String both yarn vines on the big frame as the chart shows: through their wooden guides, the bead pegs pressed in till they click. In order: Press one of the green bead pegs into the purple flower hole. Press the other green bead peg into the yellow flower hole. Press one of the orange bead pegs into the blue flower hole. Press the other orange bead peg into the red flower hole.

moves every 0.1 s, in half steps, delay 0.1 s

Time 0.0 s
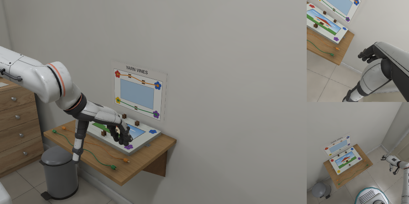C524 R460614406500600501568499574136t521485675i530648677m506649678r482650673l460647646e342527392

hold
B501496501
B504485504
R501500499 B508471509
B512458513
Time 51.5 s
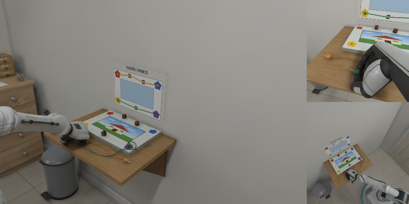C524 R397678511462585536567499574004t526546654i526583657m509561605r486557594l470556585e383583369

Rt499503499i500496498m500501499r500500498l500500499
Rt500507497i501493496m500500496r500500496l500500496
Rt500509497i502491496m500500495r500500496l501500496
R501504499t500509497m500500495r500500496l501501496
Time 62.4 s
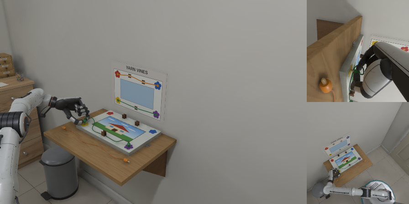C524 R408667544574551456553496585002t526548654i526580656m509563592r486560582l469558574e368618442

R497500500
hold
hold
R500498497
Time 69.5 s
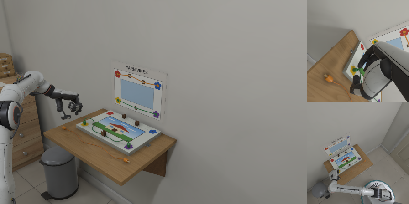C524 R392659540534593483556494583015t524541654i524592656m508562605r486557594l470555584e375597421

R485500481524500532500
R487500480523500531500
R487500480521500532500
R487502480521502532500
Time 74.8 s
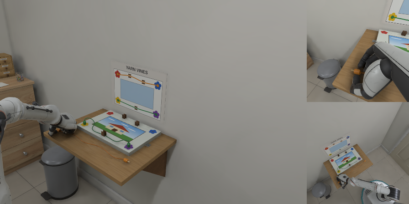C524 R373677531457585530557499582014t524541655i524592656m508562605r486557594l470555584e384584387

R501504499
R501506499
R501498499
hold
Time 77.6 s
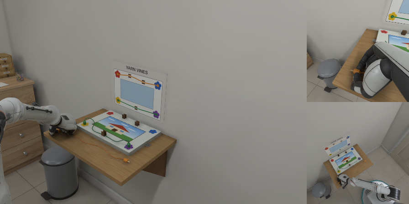C524 R373678530457585530557499582001t525548654i526581656m509562594r486558584l469558575e384584387

R503472497t501507498i501494497r500501497
R503450494502500496500t501504499i501496498m500502498r499502498
R505414493501500489500t501503499i501497499r499502499
R506386492501500483500t501504499
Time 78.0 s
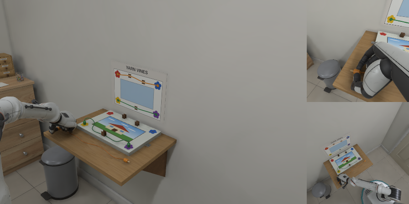C524 R373672530458586531557498582002t525548654i526581656m509563590r486559580l469559573e384584384

R508366490501498477500t501505498i501496498
R508356488501498472500t501506498i501495497r500501499
R508352488501498472500t501507498i501494497
R508356488501498472500t501508497i501493497
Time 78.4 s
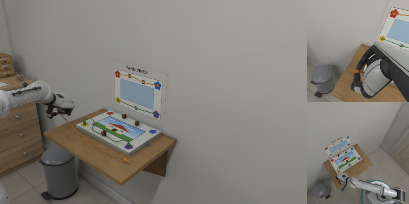C524 R376645528473591531555488582003t525548654i526581656m509564589r486560580l469559572e384583375

R509360489501498472500i501492496
R508364488501498472500t501508496
R506374489503498473500t501509496i501491496
R508382490504500475500
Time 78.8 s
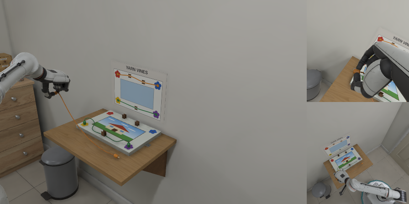C524 R378615526492594533551476583002t525549654i526581656m509564589r486561579l469559572e384583374

R506392492504500478500
R506404492504500478500
R506414492504502480500
R507422493505502482500
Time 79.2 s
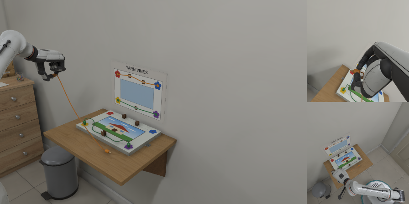C524 R380592524508593535545465582002t525549654i526581657m509564589r486561579l469559572e383583378

R506434495505500485500
R506440495504500486500
R503448494503500489500t501508497i501492496
R502456496503500492500t501507498i501493497
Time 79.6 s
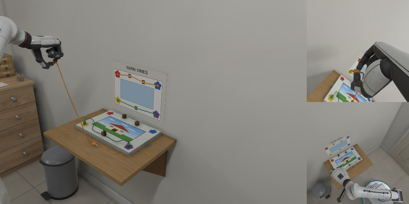C524 R382576523520590538541457580002t525549654i526581657m509564589r486561579l469559572e382583382

R503462497503500492500t501506498i501494497
R503468497t501504498i501496498
R500472497502500496500
R500474497502502496500m500500501r500500501
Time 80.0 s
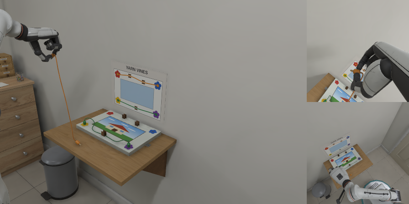C524 R383569523525588540539454580002t525549654i526581657m509564589r486561579l469559572e381584386

R501482499
R501490499
R503494497
hold
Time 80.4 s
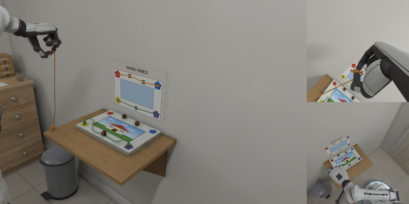C524 R383564523527588540539452579003t525548654i526581657m509564590r486561580l469559572e380584389

hold
hold
R518498487499502499500
R534498472497502497500
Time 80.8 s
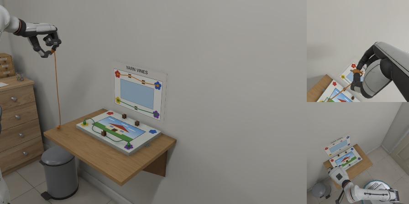C524 R383564523527588540539452579003t525548654i526581657m509564590r486561580l469559572e380584389

R553498457496502496500
R563498448493504495500
R569500445493504495500
R569500445492504494500t501506498i501495498
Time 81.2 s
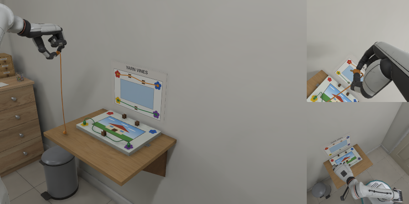C524 R391564517530588537539453579003t525548654i526581657m509564590r486561580l469559572e383583381

R568500444492504494500i501494497r499500499
R568498447492504494500t501507498i501493497m500500499
R568498447492504497500t501508497i501492496
R568500447492504497500t501509497r500501499
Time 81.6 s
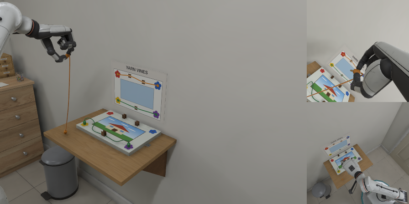C524 R408564503535588531539456581003t525549654i526581657m509564590r485561580l469559572e384583371

R568502447492504494500t501510496i502491496
R566502448490506495500
R563514451486506494500t501509496
R560530453483506494500
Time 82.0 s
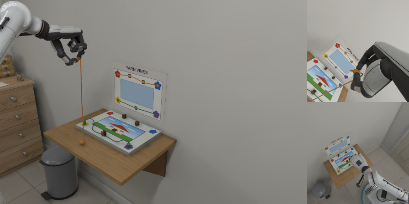C524 R421565493538589526539459582002t525549654i526581657m509564589r486561580l469559572e384583365

R557548459479506492500
R558562466475506490500
R565576476472504487500
R577586481471502486500
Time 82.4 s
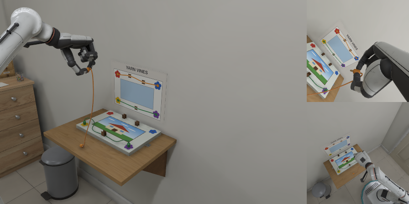C524 R436575482544589510541470586002t525549654i527581657m509564589r486561580l469559572e382584361

R590594489470500484500
R596598499471498483500
R596602516475494482500
R592606530478492482500
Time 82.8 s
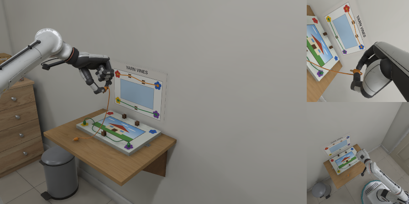C524 R456595479553584491538485591002t525549654i527581657m509564589r486561580l469559572e380584363

R583606546483490481500
R575604562488486481500
R572604573492484480500
R567602577494484481500
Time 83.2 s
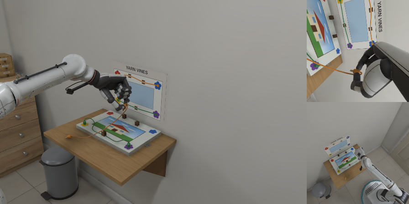C524 R473615486563576484532494595002t525549654i527581657m509564589r486561580l469559572e384583373

R566602578495484483500
R564600580495484483500
R563598578495482483500
R561594577498482483500
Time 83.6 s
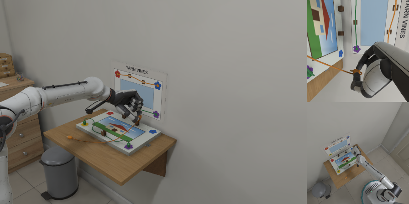C524 R491639505575565487520497598002t525549654i527581657m509564589r486561580l469559572e392585389

R554584575501484486500
R546570572501484489500
R538554563503486492500
R531540552506488495500
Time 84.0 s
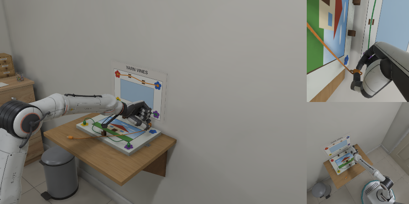C524 R504658521581558493509499600002t525549654i527581657m509564589r486561580l469559572e402591405

R521524541507490496500
R513512529
R506504516
Rt500508497i501492496
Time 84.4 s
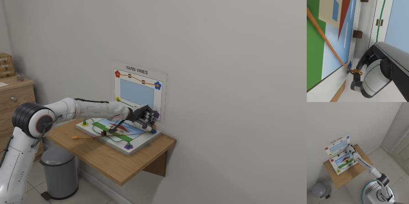C524 R509665530583556499504496600002t525549654i527581657m509564589r486561580l469559572e407595412

Rt500507497
R499496499501498499500t499504499i500495498
hold
Rt500505498m500500501
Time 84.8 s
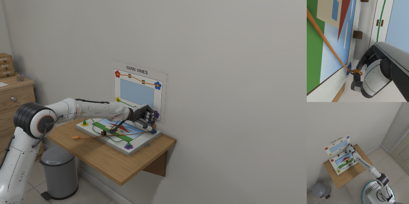C524 R509665531583555500503496600002t525549655i526581657m509564589r486561580l469559572e408596413

Rr500500501
hold
R499498499
hold
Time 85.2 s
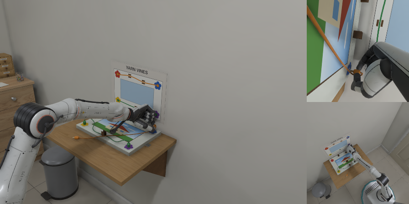C524 R509665531583555500503495600002t524549655i526581657m509564590r486561580l469559572e408596413

hold
R499498499
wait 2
R493500498502500496500
R489502499505500490500
R490502501l501500501
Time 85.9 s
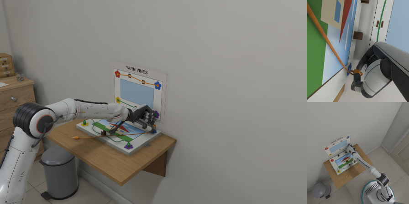C524 R508665531585553501503495600002t524549655i526581657m509564590r486561580l469559572e407595412

R496502501t501506498i501494497
Rt501505498r500500499
R500502497500498500500i501495498r500499500
R500502497m500499501
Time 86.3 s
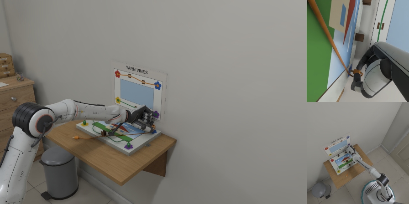C524 R508666532586551501502493600003t524549655i526581657m509564590r486561581l469559573e407595413

Rm500499502r500499501l501499501
R499500499
R499500499
R497500497
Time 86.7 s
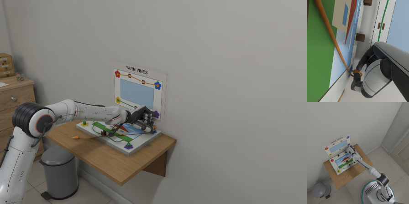C524 R508666532586551502502493600001t525549655i526580657m509563592r486560582l469558574e407595413

R497502497
hold
hold
hold
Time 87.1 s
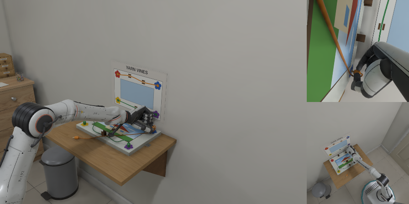C524 R507667532586551502502493600001t524549655i526580657m509563592r486560582l469558574e407595412

Rt501506498i501493497m500500501r500500501l500500501
Rt501510496i502490495
R499500499t501511495i502489494m500501499r500501499l500501499
Rt501512495m500501498r499501498
R500502497t502514493i503486492m500501498r499501497
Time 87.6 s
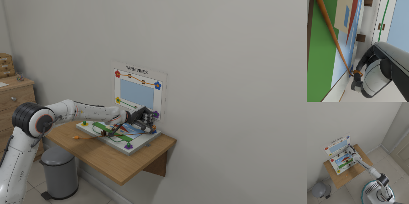C524 R507667532586552502502493600001t524549655i526580657m509563592r486560582l469558574e407595412

R500504497t502516492i503484491m500500498l501501499
Rt503518491i504482489
R499506499t503520490i504480488
Rt504523488i505478486
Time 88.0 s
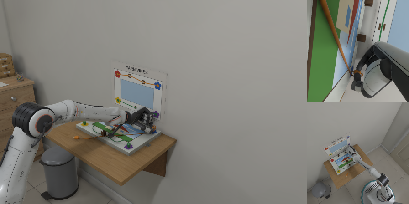C524 R507667532586551502502493600001t524549655i526580657m509564589r485561580l469560572e407595413

R501506499
R500504497
hold
hold
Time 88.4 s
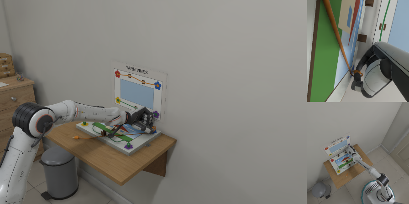C524 R507668532586551502502493600001t524550655i526580657m509564589r485561580l469560572e407595413

Rt503517492i504483490
R499500499t501506497i501494497l500500499
R499496499t500499500i498500500l500500501
R500492497t500498500i495501500l500500501
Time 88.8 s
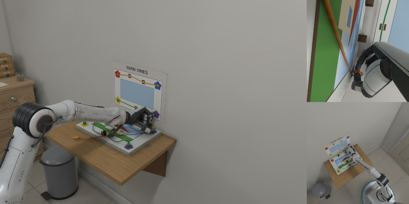C524 R507668532586552502502493600001t523550655i528580658m509564589r485561580l469560572e407596413

R501482499t501497500i499503500l501500500
R501474499t500497500i500503500l501500500
R501474499t500496500i499506499m500499503r500499502l501499501
R501478499t500498500m500499508r500500505l500500504
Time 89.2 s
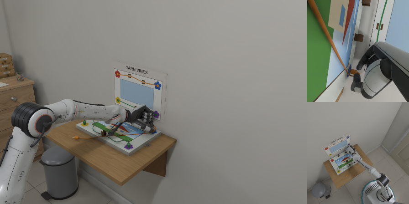C524 R507664532586551502502493600006t524546655i526583658m509564589r485561580l468560572e406595412

R501486499t501500500m500499508r500499506l501499505
Rt500501500m500500509r500499504l502496506
Ri500499500m500500503r501496506l501497507
Rt500501500m500500503r500498507
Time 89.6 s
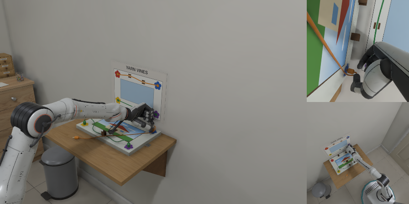C524 R507662532586552502502493600008t524546655i525588657m509562600r485559586l469556579e406595412

Rt500503500i500497500m500500506r500499506l501500504
R501500499t500505500i501494500l501500502
hold
R501500499t500503500i501494500m500500501
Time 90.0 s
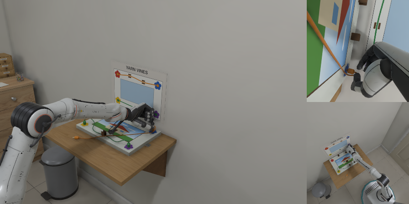C524 R508663532586552502502493600003t524549655i525585657m509562605r486557593l470556584e406595412

R500502500t500503500i500494500
R499504499i500494500
R499506499t500498500i500494500
R500506497t501504498i501495497m500500498r500500499l500500499
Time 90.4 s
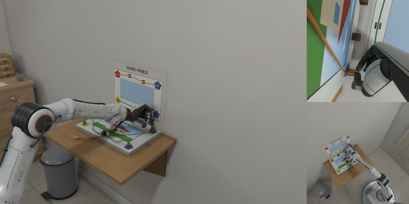C524 R508663532586551502502493600000t524552655i526578658m509562605r486557593l470556584e407595412

R500508497i501496497m500500497r500500497l500500498
R500510497t502507498i501495497m500500496l501501497
R499512499i501494497m500500497r500500497l501501497
R500516497t502507497i501493496m500500497
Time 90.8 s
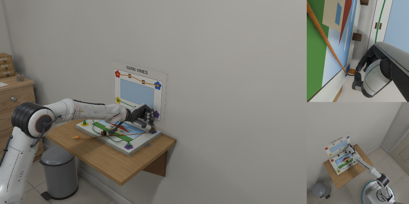C524 R508664532586551502502493600000t523552655i526577658m509562602r486557591l470556582e407595412

R500518497t503507497r500501498l500500498
hold
Rt503508497i502491495m500500498r500501498
hold
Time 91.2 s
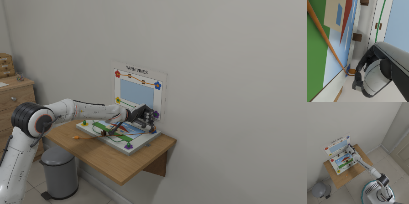C524 R507664532586551502501493600000t522552654i526578658m509562600r486558588l469556580e407595412

Rt503510496i502490494l501500499
hold
Rt503511496i502489494m500500499r500500499
R502514496
R500512494i502490495m500501499r500500499l500501499
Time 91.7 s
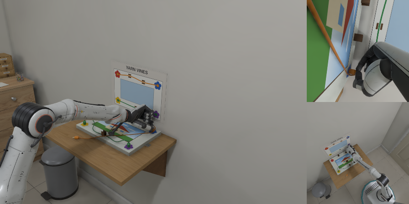C524 R507665532586551502501493600000t522556653i526576656m510562597r486558587l470556579e407595412

R500512494t503508496i502489494m499501499r500501498
R502514496t504509496i503488494m499500498l500501499
R502516496t504510496i503487493l501500499
Rt504510495m500500499
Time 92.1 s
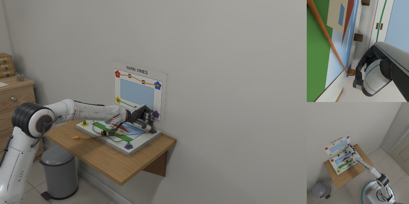C524 R508665532586551503502492600000t523557653i528576657m509562596r486559585l469558577e407595412

Rt503511495i501485492r499500499l501500499
Rt502511494m500500499l500500499
Rt502512494i500484491r500500499
Rt502513493i499483490m500500499r500501499
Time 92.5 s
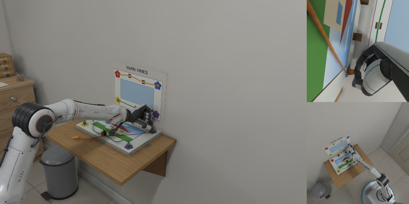C524 R508664532586551503502492600000t525557654i530576657m509562595r486559584l469558576e407595412

R499522493t502514493m500501499r500501499l501500499
R500520492i502482490r500501499l501501499
Rt504515492i502482489m500500499r500500499
R503522492497502500500i503481489m500500499r500500499
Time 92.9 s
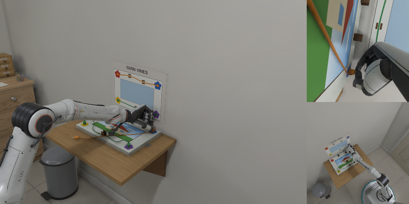C524 R508665532586551503501492600000t523558653i527576657m509563594r486560583l470558575e407595412

R502522493t505515491i504480488l500500499
R502522493t505516491m500500499r499501499
Rm500500499
Rt505517490i504479487r500501499
Rm500501499r500500499l501501499
Rt505518490i505478486m500501499r500500498
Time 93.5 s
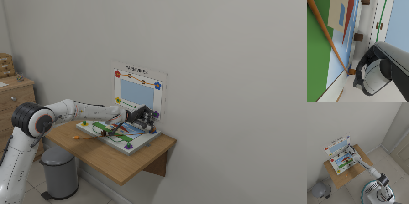C524 R508665532586551502502492600000t522558653i527576657m509563592r486560582l469559574e407595413

R502522493m500500499l500500499
R502512493t504511493i503485490m500499502r500499502l501499502
R502500493t503496500i500501496m500499507l501497504
R499492493t502485501i498514499m500499507r500499508l501497509
R493484493t502483502i498516500m500499511r500499506l500499505
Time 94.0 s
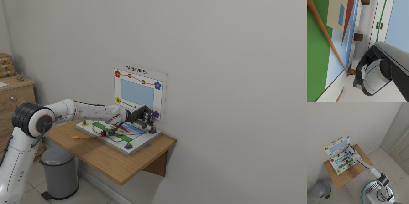C524 R508665532586551502502493600000t522558653i526577656m509563594r486559583l469557576e407595412

R469460490501504504500t501483503r500499503l500500503
R446438485501510510500t500494501i499504501m500499505r500500503l501500503
R436446474502516517500t500500499m500500502r500500503
R437468466503522527500t500502499r500500503
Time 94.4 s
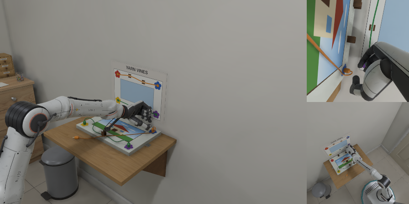C524 R502657530584554499506492600017t524539655i524592656m509561605r486558589l469556582e403592408

R442480460503526530500r500499502l500500501
R442480460503526530500r500499502l500500501
R441482462503526530500
R440482460504526531500
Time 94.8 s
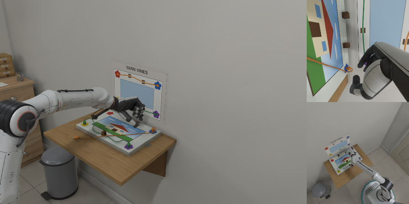C524 R488653521571570488524493597015t524541654i524592657m509561605r486558593l470555584e397589403

R438484462506526533500
R435488464506524533500
R429492470508520533500
R425496474511518533500
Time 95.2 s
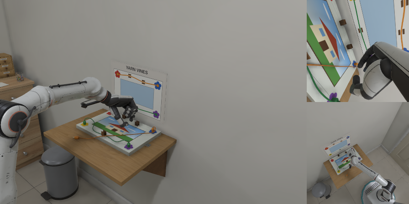C524 R475651514553583481540495592015t524541654i524592657m509561605r486557593l470555585e394587398

R420502478515514535500
R417510483517510536500
R416514487518508535500
R414516489520508534500
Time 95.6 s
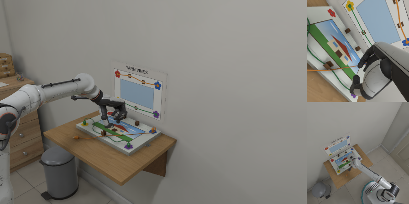C524 R455652509526596487551498586015t524541654i524592657m509561605r486557593l470555585e390585390

R417516489520506534500
R416518490521506535500
R416518490521506535500
R414520489521506535500
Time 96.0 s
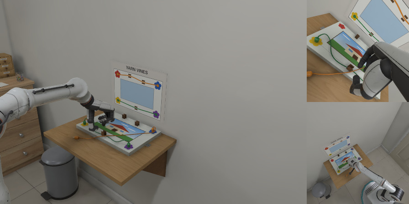C524 R435656508502600501556498583015t524541654i524592657m509561605r486557593l470555585e386583380

R418522490522506534500
R421526493522506534500
R435536500522504534500
R450546508521502532500
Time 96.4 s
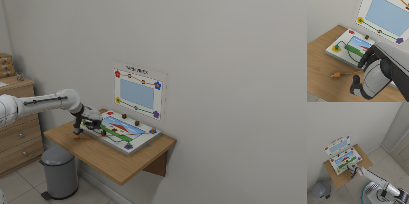C524 R415661507479596517560499580015t524541654i524592657m509561605r486557593l470555585e383583370

R467548511518500529500
R478542512516500523500
R491526508511502515500
R499510501505502506500
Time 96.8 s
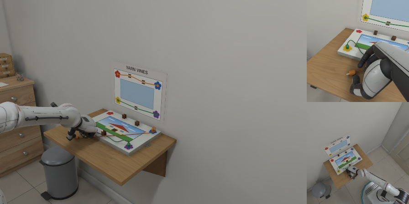C524 R406671510460587529560501580015t524541654i524592657m509561605r486557593l470555585e383583370

hold
hold
hold
hold
R496500501495500491500
